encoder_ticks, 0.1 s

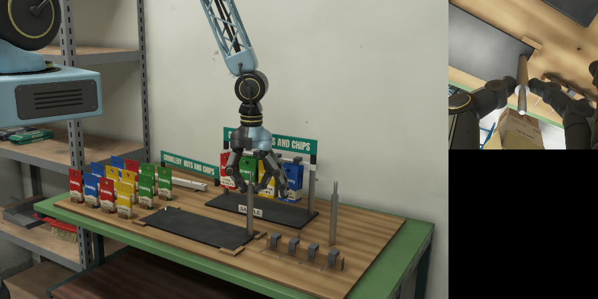R joints -19 58 -23 112 59 23 -2, 645 0 168, 1 0 -100, 66 -75 0, 12, tips 0 -20 175, 30 95 177, 0 16 177, -30 95 177. Torso joints 869. Camera -186 -925 614, 60 75 -26, 78 -62 0
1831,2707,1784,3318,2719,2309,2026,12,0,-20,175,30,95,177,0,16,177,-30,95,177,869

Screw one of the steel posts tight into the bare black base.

1789,2724,1735,3319,2784,2343,2256,0,0,-4,168,30,94,177,0,-11,164,-30,94,177,869
